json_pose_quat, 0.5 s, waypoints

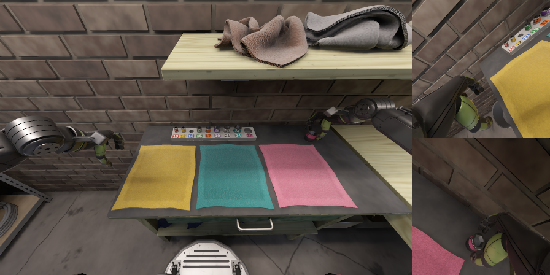R 568 -496 846, 0 1 -100, 100 -1 0, 54, tips 15 12 125, 24 81 125, 6 81 125, -10 40 66, -22 39 59. L 407 328 888, 0 1 -100, -100 1 0, 60, tips 15 -9 124, 24 -84 125, 6 -84 125, -10 -40 66, -22 -39 60. Base. Head 0 45. Camera 102 -1 1279, 71 0 -71, 0 -100 0
{"right": {"position": [0.568, -0.496, 0.846], "rotation": [0.006, -0.710, -0.704, -0.004], "gripper": 0.054, "thumb": [0.015, 0.012, 0.125], "index": [0.024, 0.081, 0.125], "middle": [0.006, 0.081, 0.125], "ring": [-0.010, 0.040, 0.066], "little": [-0.022, 0.039, 0.059]}, "left": {"position": [0.407, 0.328, 0.888], "rotation": [0.003, -0.705, 0.709, 0.003], "gripper": 0.060, "thumb": [0.015, -0.009, 0.124], "index": [0.024, -0.084, 0.125], "middle": [0.006, -0.084, 0.125], "ring": [-0.010, -0.040, 0.066], "little": [-0.022, -0.039, 0.060]}, "base": [0.000, 0.000, 0.000], "head": [-0.001, 0.786]}

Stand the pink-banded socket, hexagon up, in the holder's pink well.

{"right": {"position": [0.568, -0.497, 0.835], "gripper": 0.052, "thumb": [0.015, 0.015, 0.125], "index": [0.024, 0.079, 0.125], "middle": [0.006, 0.079, 0.125], "little": [-0.021, 0.039, 0.059]}, "left": {"little": [-0.021, -0.039, 0.060]}, "head": [-0.003, 0.785]}
